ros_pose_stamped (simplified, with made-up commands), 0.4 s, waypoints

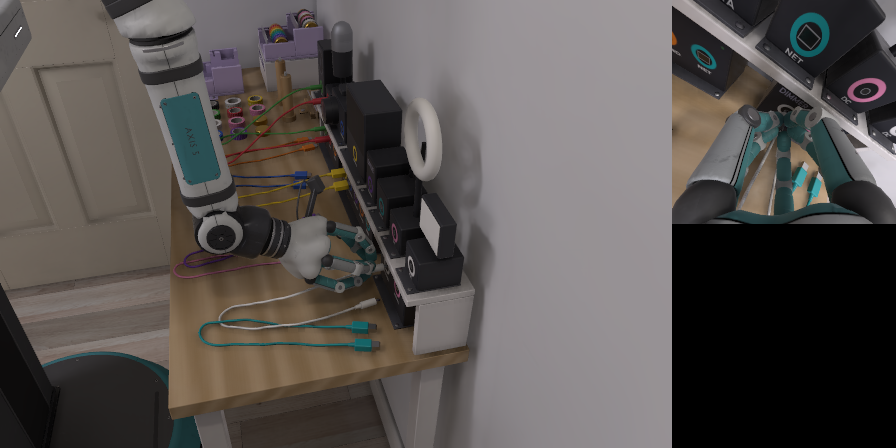R 661 -207 68, 88 1 -48, -14 -95 -28, 12, tips 0 -13 145, 12 -4 145, 7 10 144, -10 13 146, -15 -4 146. Base. Camera 470 -896 682, 16 78 -60, 98 -22 -2
pose: {position: {x: 0.6605, y: -0.2068, z: 0.0679}, orientation: {x: -0.851, y: 0.132, z: -0.501, w: 0.084}}
gripper: {position: 0.0120}
thumb: {thumb_x: 0.0000, thumb_y: -0.0133, thumb_z: 0.1450}
index: {index_x: 0.0116, index_y: -0.0041, index_z: 0.1447}
middle: {middle_x: 0.0068, middle_y: 0.0102, middle_z: 0.1440}
ring: {ring_x: -0.0096, ring_y: 0.0132, ring_z: 0.1458}
little: {little_x: -0.0147, little_y: -0.0044, little_z: 0.1455}
base: {forward: 0.0000, left: 0.0000, turn_left: 0.000}

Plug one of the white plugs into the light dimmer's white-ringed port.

pose: {position: {x: 0.6656, y: -0.2082, z: 0.0712}, orientation: {x: -0.843, y: 0.130, z: -0.514, w: 0.084}}
gripper: {position: 0.0000}
thumb: {thumb_x: 0.0000, thumb_y: -0.0113, thumb_z: 0.1440}
index: {index_x: 0.0086, index_y: -0.0031, index_z: 0.1427}
middle: {middle_x: 0.0058, middle_y: 0.0072, middle_z: 0.1430}
ring: {ring_x: -0.0057, ring_y: 0.0082, ring_z: 0.1428}
little: {little_x: -0.0087, little_y: -0.0024, little_z: 0.1425}
base: {forward: 0.0001, left: 0.0000, turn_left: 0.000}
